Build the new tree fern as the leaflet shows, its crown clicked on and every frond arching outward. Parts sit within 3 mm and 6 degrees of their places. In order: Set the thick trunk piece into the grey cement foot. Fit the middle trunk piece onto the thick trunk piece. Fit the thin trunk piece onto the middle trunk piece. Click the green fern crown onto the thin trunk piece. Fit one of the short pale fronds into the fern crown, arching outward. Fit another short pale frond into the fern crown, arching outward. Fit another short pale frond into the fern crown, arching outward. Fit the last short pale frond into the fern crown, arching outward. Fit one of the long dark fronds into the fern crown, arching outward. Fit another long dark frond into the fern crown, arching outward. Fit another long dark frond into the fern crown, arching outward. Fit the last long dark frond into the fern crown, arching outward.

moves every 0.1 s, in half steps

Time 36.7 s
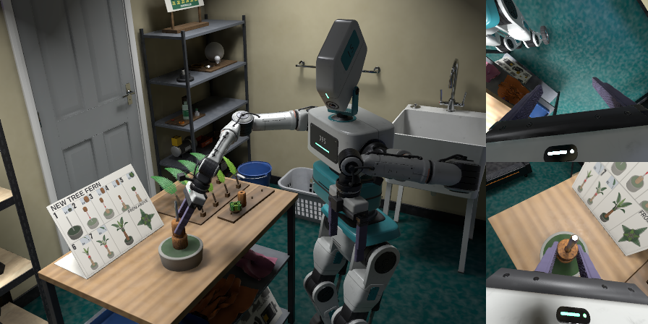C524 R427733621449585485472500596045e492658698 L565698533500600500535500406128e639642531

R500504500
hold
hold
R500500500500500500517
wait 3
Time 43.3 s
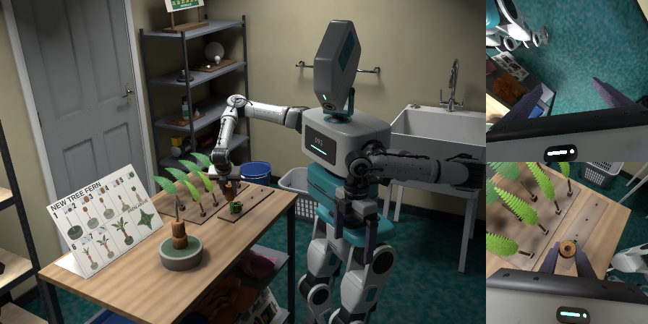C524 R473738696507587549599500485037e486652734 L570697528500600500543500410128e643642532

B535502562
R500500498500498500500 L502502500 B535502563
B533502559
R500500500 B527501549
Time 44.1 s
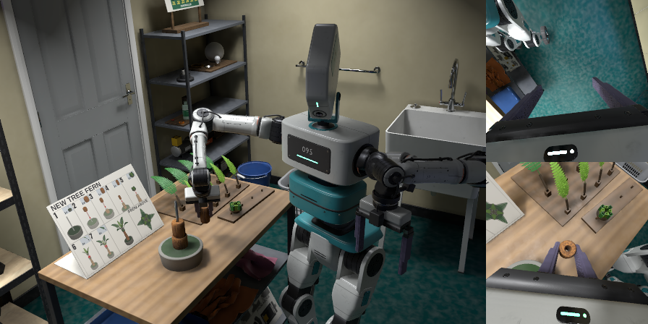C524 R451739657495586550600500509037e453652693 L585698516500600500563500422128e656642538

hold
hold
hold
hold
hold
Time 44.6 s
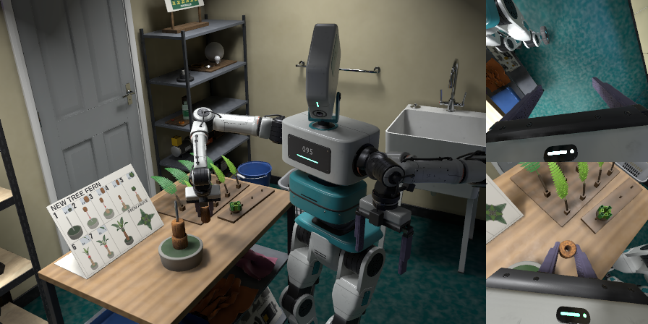C524 R451739658495587550600500509037e454652694 L585698516500600500563500422128e656642538

R491472491500488500500
R482442479500472500500
R471416464500452500500
R460400449500436500500
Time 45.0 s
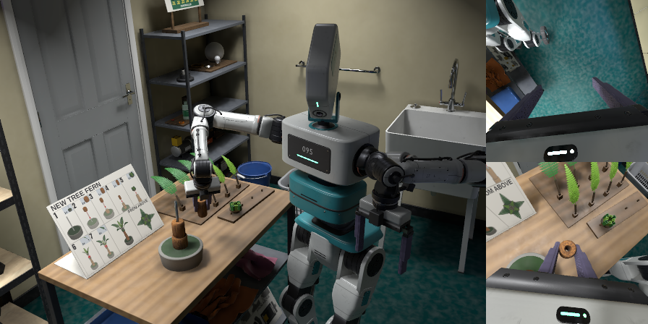C524 R448727653485587547595500530037e454647693 L585698516500600500563500422128e656642538

R455394441500428500500e513446489
R455398439502424502500e516446495
R455404437502422502500e514456505
R455412437500422500500e513468513
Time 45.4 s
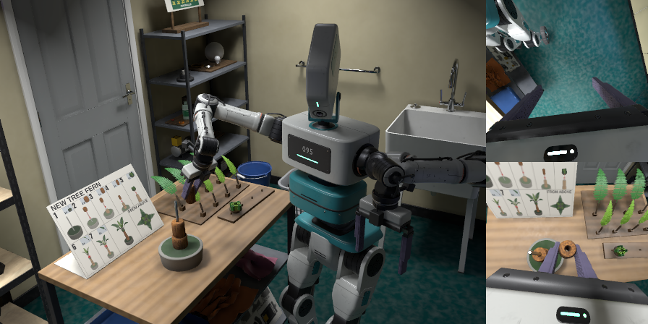C524 R438705640462587532564500577037e457636692 L585698516500600500563500422128e656642538

R457420435500424500500e512476519
R461430437500428500500e510484521
R468450446500438500500e506492520
R475472460498452502500e503498518
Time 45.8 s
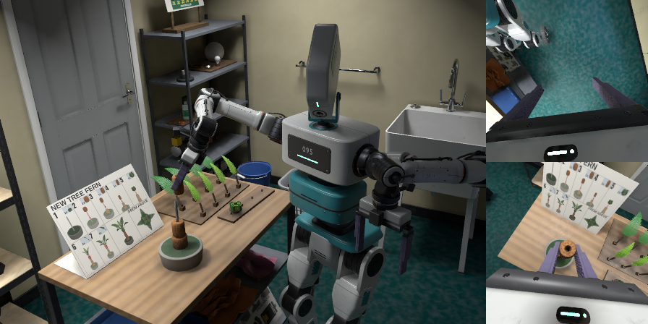C524 R430690626451587508516499599037e459632696 L585698516500600500563500422128e656642538

R484492473498468502500e499506514
R491508485500480500500e497510508
R495520492500490500500
R498528496500496500500
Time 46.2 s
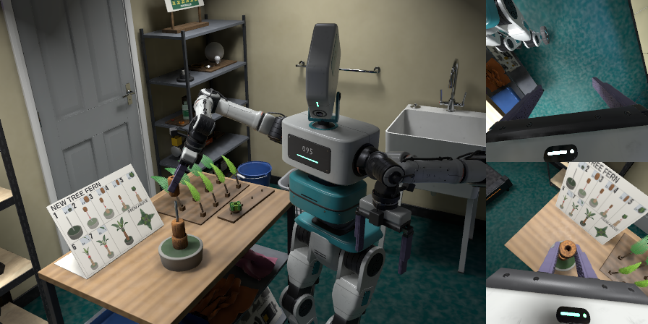C524 R427690622450586499498500600037e459634698 L585698516500600500563500422128e656642538

R500520498
hold
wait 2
R500500500
R500504500
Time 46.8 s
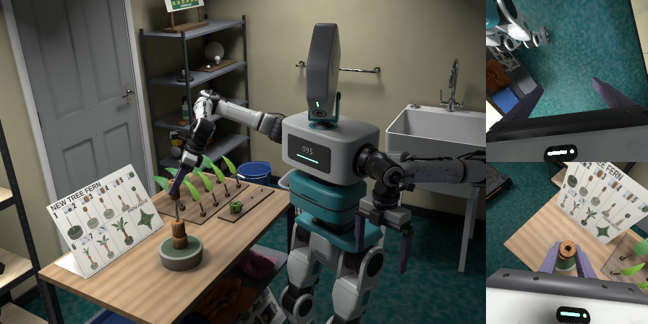C524 R427693622450587499498500600037e459635698 L585698516500600500563500422128e656642538

R498510500
R498516500
R500518500
R500524500
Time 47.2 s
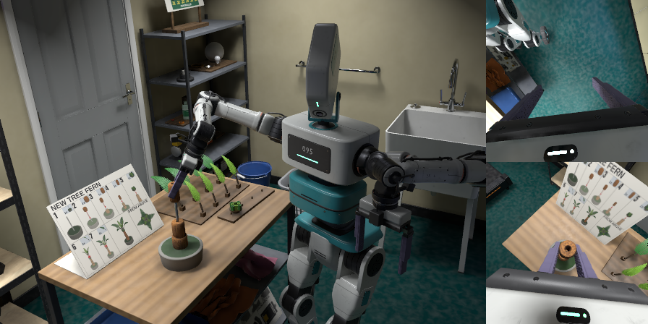C524 R427696622450587499498500600037e458636698 L585698516500600500563500422128e656642538

R500530500
R500540500
R500554498
R498560498
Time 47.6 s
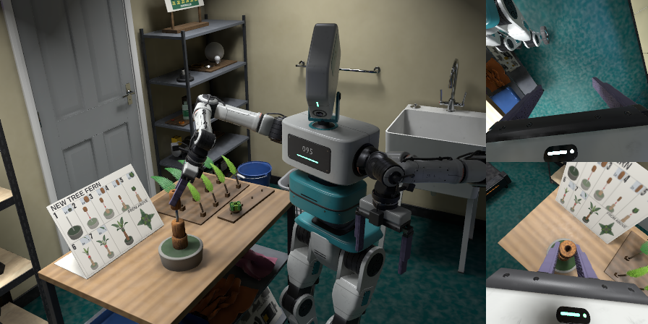C524 R427705622450587499498500600037e457640697 L585698516500600500563500422128e656642538

R498560498e494518496
R500552498e496514496
R500540498e496512496
R500524498
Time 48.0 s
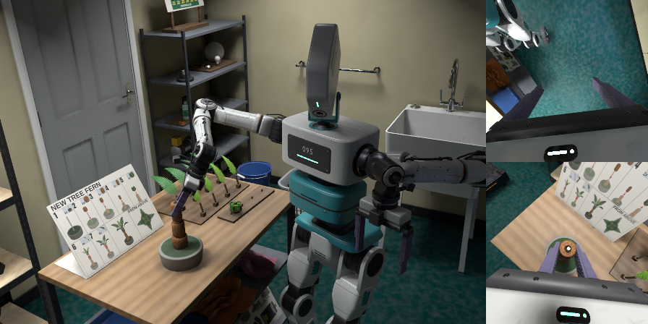C524 R427716622450586499498500600037e456643696 L585698516500600500563500422128e656642538

hold
R500502498
hold
hold
R500502498500500500518
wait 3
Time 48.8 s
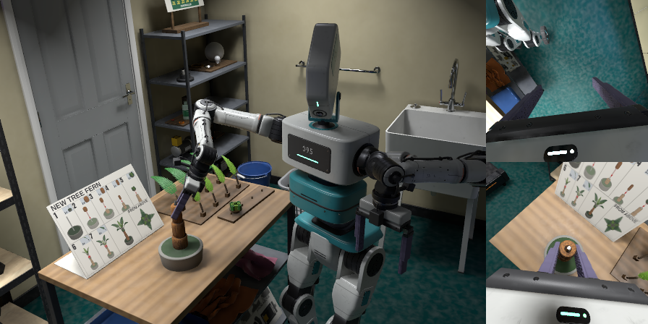C524 R427717622450586499498500600043e455644696 L585698516500600500563500422128e656642538

hold
R498500500
hold
hold
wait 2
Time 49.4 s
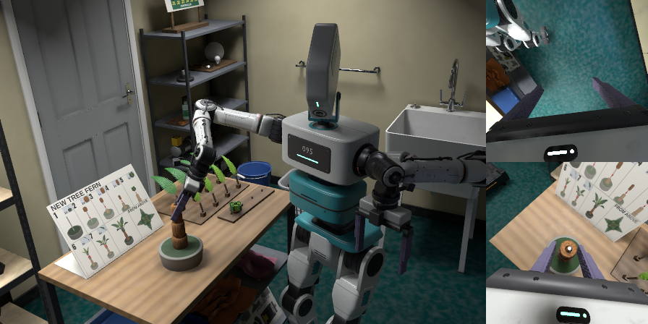C524 R427717622450586499498500600055e455644696 L585698516500600500563500422128e656642538

R520466500
R538434501
R538430501
R528446504500502498500
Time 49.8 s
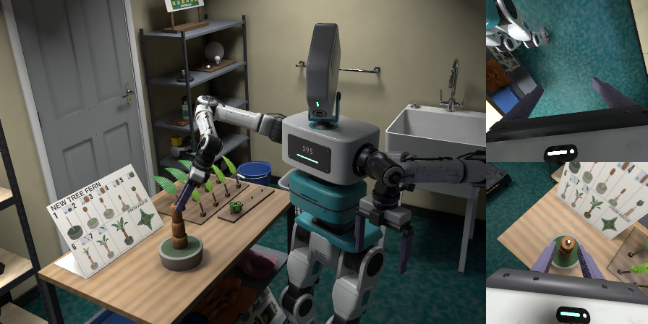C524 R433707622449586498498500600055e457639697 L585698516500600500563500422128e656642538

R517464511498508494500
R512478521495518492500
R517490541489532489500e508494527
R525502558487548483523
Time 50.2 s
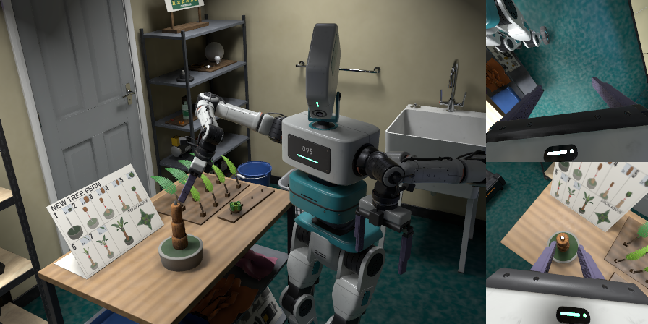C524 R437701627454589501512505599055e458637701 L585698516500600500563500422128e656642538

R534512572485560481500
R538522581486566479500
R543530585488570479500
R547534587492574481500
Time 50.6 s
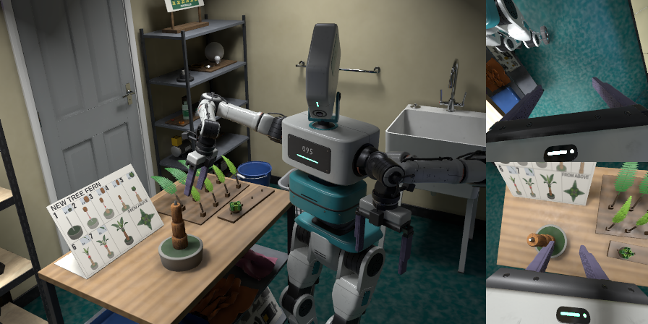C524 R445705644471595509558510580076e460642713 L585698516500600500563500422128e656642538

R549536590497576484500e519526559
R551540592499576484500e525530560
R553542592503576486500e527536562
R555546594507574487500
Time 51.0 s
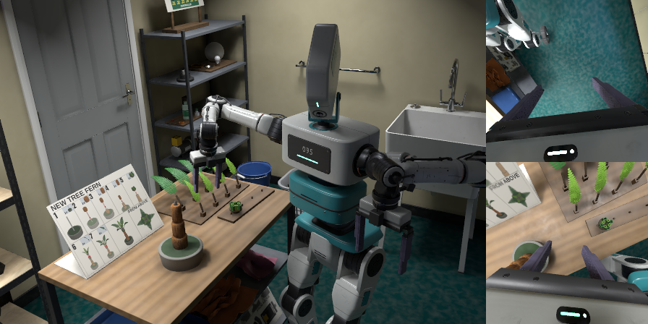C524 R456714665491598518594502534078e465650727 L585698516500600500563500422128e656643538

R560548596511574489500
R562552598515574491500
R562556596519574492500
R561560594522570494500
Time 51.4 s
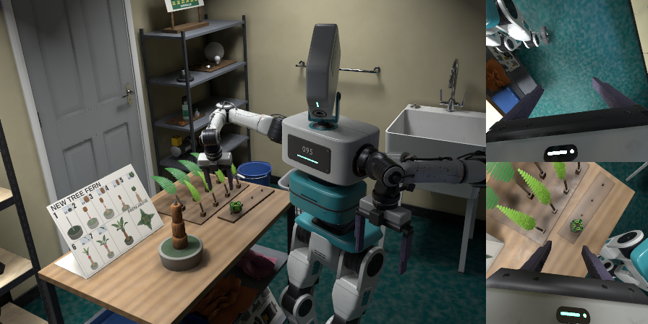C524 R469725686511595528597495478078e475661741 L585698516500600500563500422128e656642538

R559564584522562496500
R550564572520550498500
R532552546512532499500
R514534519506514500500
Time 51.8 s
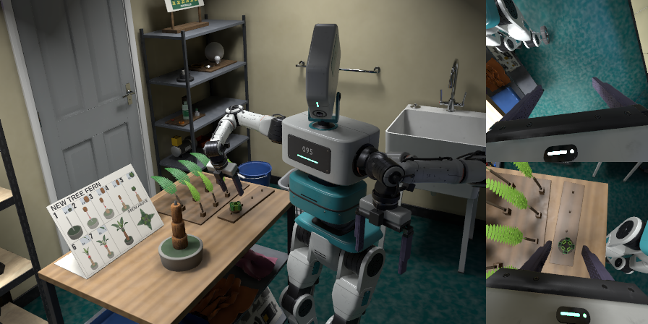C524 R479739702524591533582499443078e485668750 L585698516500600500563500422128e656642538

R502516506
hold
R500500500
hold
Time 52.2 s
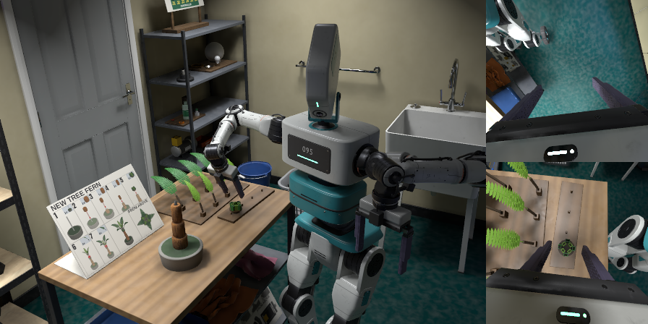C524 R480741702525591534581500442078e485668750 L585698516500600500563500422128e656642538

R500506500
R504536500
R506568502
R504576504
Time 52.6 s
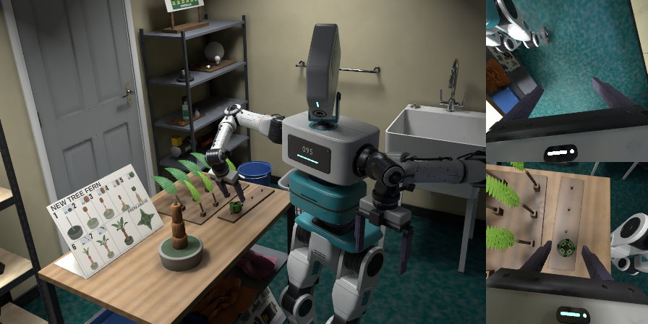C524 R481749703525590534581500442078e483667749 L585698516500600500563500422128e656642538

R502568504
R502548502
R502530500
hold
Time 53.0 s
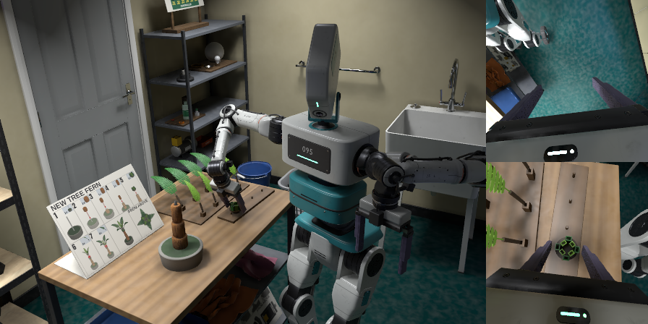C524 R481760703525590535581500442078e479666746 L585698516500600500563500422128e656642538

R500504500
R500500500
R500500500500500500468
hold
hold
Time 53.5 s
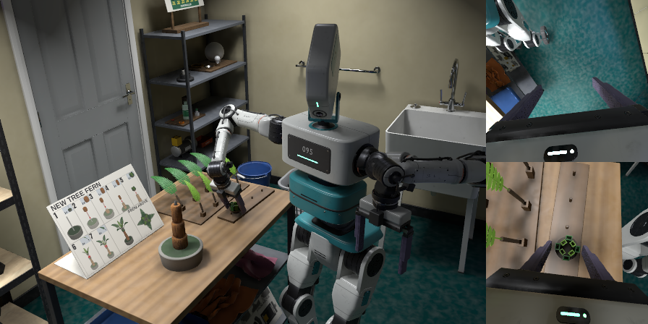C524 R481761703525591534581500442078e479666746 L585698516500600500563500422128e656642538

R500502500
hold
R500500500
hold
hold
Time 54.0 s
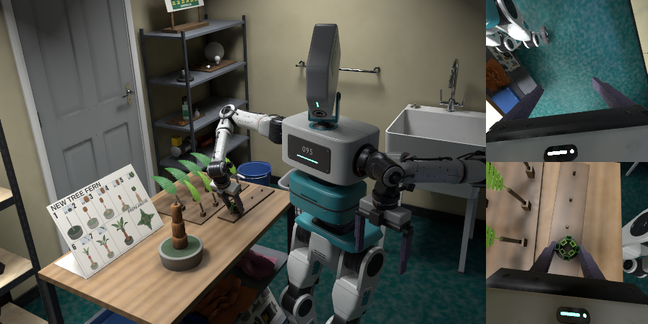C524 R481761703525591534581500442056e479666745 L585698516500600500563500422128e656642538

R500478500
R500456498
R498448494
R491450487
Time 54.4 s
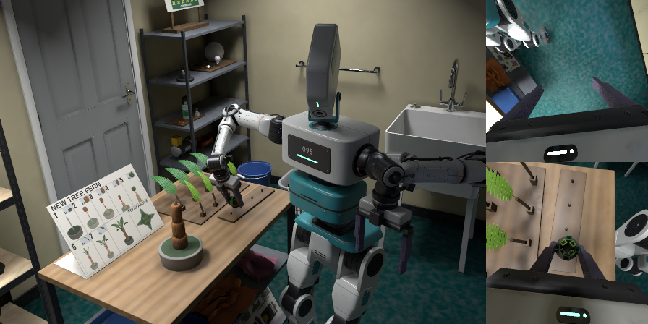C524 R481752702524591534581500442056e482666748 L585698516500600500563500422128e656642538

R482462473
R475476462
R482490473
hold
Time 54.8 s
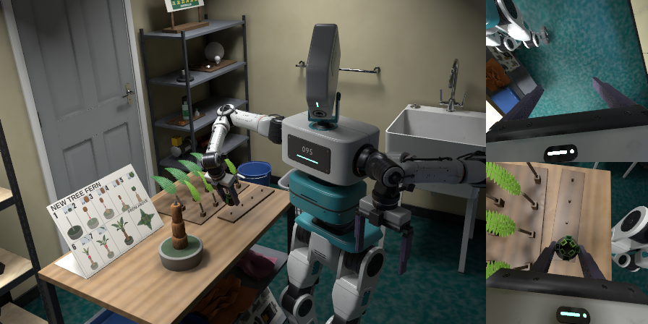C524 R477747696525590535581500442056e476665743 L585698516500600500563500422128e656642538

hold
hold
hold
hold
R495484490500510500500
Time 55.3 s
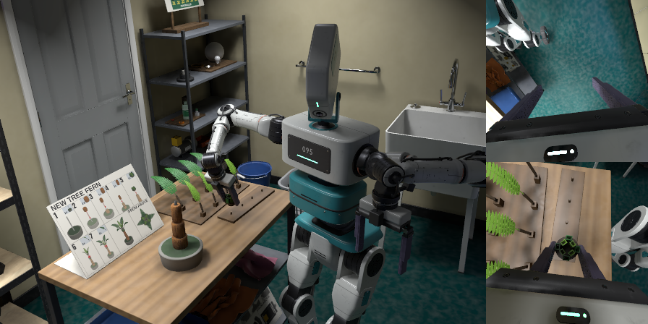C524 R477747696525591534581500442056e477665743 L585698516500600500563500422128e656642538

R488466477500524500500
R474446454500546500500
R463432433500566500500
R458430419500576500500
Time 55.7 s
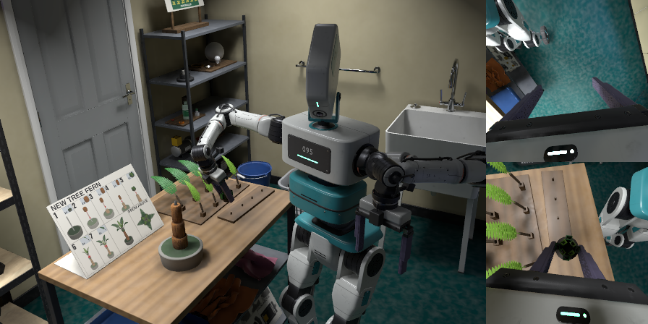C524 R472736686534591524557500418056e473663740 L585698516500600500563500422128e656642538

R456434417500578500500
R454436417500578500500
R452438417500578500500
R450440418500578500500
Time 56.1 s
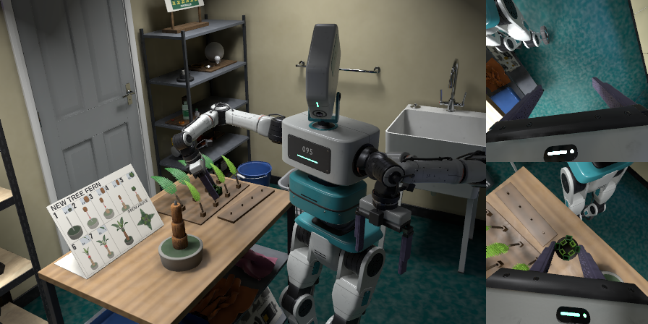C524 R461722668542591501501500400056e468659734 L585698516500600500563500422128e656642538

R450442418498578500500
R448444418498578502500
R446446418500578502500
R446448418500578500500
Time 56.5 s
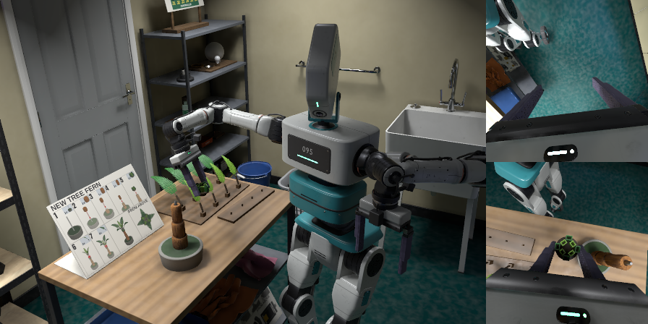C524 R450709650535591477444500417056e465656729 L585698516500600500563500422128e656642538

R446450420498580500500e490478481
R444452422498580500500e492472481
R442456424498578502500
R444464428500574502500
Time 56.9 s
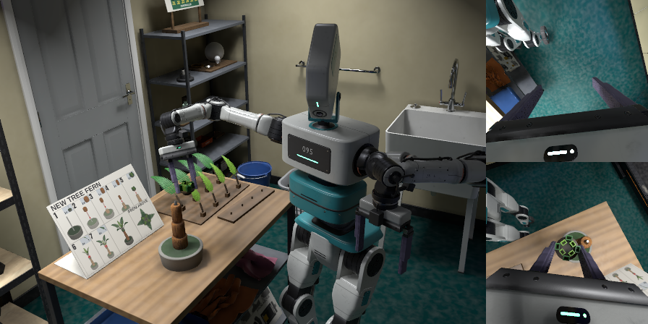C524 R438698632516591461407500463056e463650723 L585698516500600500563500422128e656642538

R449474436500566500500
R465490457498548500500
R480504477498526502500
R491510491500512502500
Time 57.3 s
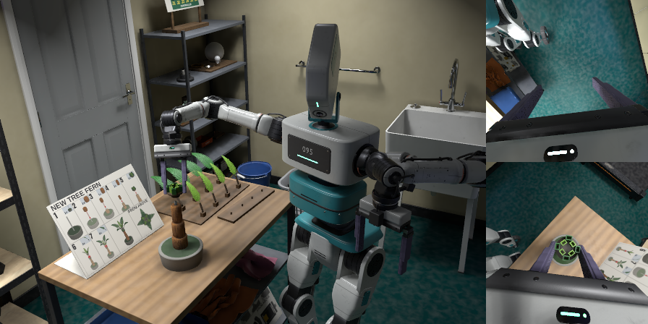C524 R430695622500591458400500499056e461647717 L585698516500600500563500422128e656642538

R498512498500504500500
hold
hold
R500500500
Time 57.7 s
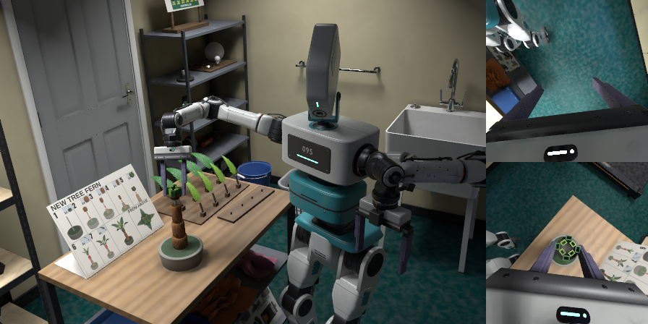C524 R429697621499591458400500501056e460647717 L585698516500600500563500422128e656642538

hold
hold
R500504500
R500510500
R500516500
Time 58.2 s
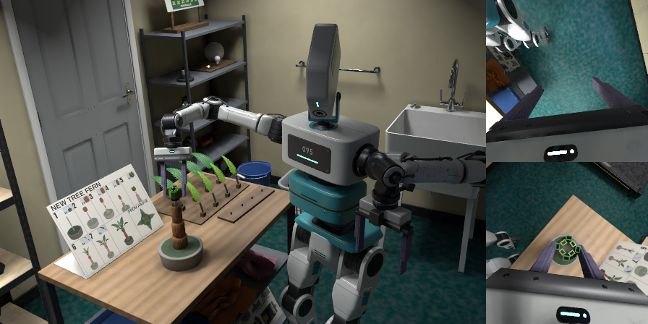C524 R429698621499591458400500501056e460648717 L585698516500600500563500422128e656642538

R500518500
R500518502
R500516500
R500514498
